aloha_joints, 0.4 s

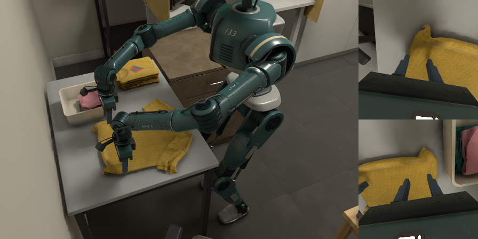R joints 74 9 -77 56 67 -85 44, 594 -63 86, 10 -1 -99, 3 -100 1, 45. L joints 79 22 -101 60 85 -68 39, 594 159 32, 10 0 -100, -3 -100 0, 44. Torso joints 393. Base. Camera 694 967 988, -28 -68 -68, -92 38 0
[1.385, 0.379, -1.755, 1.043, 1.482, -1.188, 0.679, 0.40, 1.285, 0.163, -1.349, 0.978, 1.163, -1.488, 0.764, 0.40, 0.393, 0.000, 0.000, 0.000]

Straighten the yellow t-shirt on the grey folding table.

[1.371, 0.372, -1.753, 1.029, 1.478, -1.178, 0.696, 0.40, 1.282, 0.158, -1.347, 0.970, 1.162, -1.489, 0.782, 0.40, 0.393, 0.000, 0.000, 0.000]
